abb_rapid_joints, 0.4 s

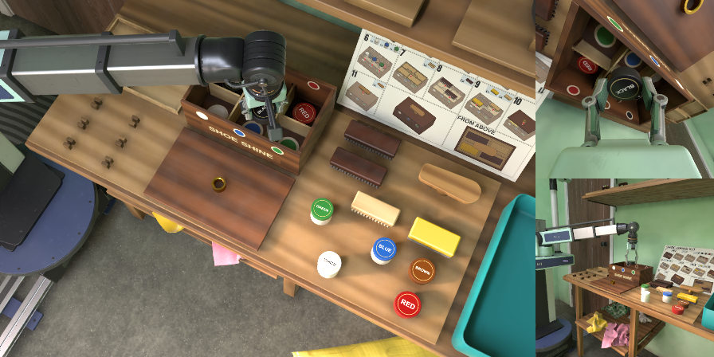R joints -24 98 144 133 7 -101 73, 699 314 159, -9 9 -99, -74 -67 0, 50. Torso joints 588. Base. Camera 988 -167 1236, -18 31 -93, 89 46 -2
MoveAbsJ [-23.7,98.3,144.5,133.4,6.9,-100.7,72.6], vmax, fine, tool0;
g_MoveTo 50.3;
Set_torso [588.3];
Set_base [0.0,0.0,0.0];

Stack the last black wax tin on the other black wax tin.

MoveAbsJ [-32.0,98.7,116.2,105.4,7.6,-99.8,81.6], vmax, fine, tool0;
g_MoveTo 37.4;
